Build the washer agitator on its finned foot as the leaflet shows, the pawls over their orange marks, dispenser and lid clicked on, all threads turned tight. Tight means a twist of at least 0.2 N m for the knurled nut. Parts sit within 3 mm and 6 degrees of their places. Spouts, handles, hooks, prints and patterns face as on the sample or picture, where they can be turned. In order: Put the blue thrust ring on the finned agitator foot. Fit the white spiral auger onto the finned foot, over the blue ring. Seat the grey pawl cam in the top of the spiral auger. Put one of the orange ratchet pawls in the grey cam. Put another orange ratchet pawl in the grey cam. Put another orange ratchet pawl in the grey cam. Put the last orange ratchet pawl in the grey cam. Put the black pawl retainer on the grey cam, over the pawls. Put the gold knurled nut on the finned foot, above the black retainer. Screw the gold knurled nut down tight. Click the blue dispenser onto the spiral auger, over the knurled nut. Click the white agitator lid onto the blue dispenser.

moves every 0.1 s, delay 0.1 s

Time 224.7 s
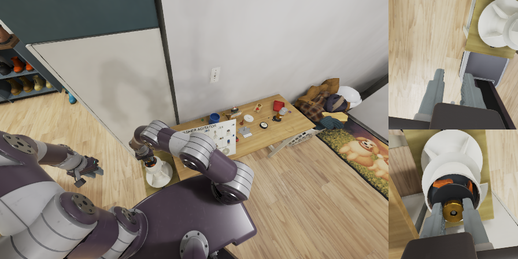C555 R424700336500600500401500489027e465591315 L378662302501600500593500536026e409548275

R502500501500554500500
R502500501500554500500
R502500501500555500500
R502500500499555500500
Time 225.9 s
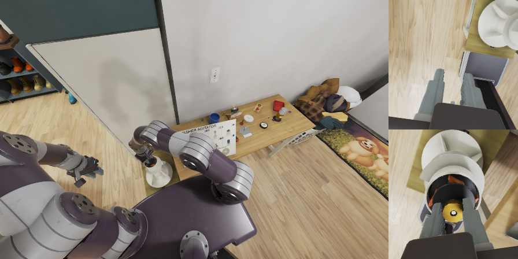C555 R424700336500600501571499570027e465592315 L378662302501600500593500536026e409548275

R502500500499555500500
R502500500499554501500
R502500500499555501500
R502500500500555501500
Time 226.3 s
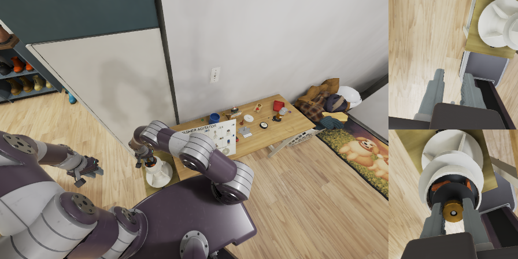C555 R424700336501600500600499495027e465592315 L378662302501600500593500536026e409548275

R502500500500555500500
R502500500500555500500
R502500500500555501500
R502500500500554501500
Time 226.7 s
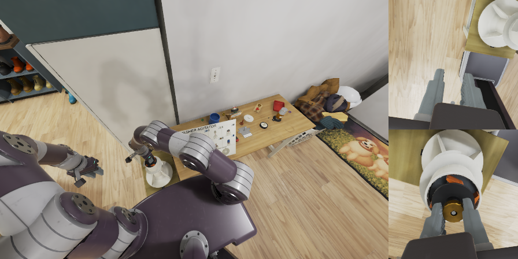C555 R424700336501600500563500422027e465592315 L378662302501600500593500536026e409548275

R502500500500554500500
R502500500500555500500
R502500500500551500500
R502500500500531500500
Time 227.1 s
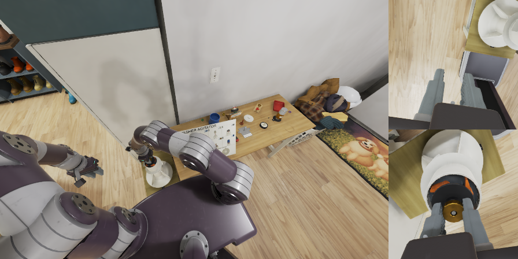C555 R424700336500600500488500401026e465592315 L378662302501600500593500536026e409548275

R502500500500511500500
hold
hold
R502500500500500500510
hold
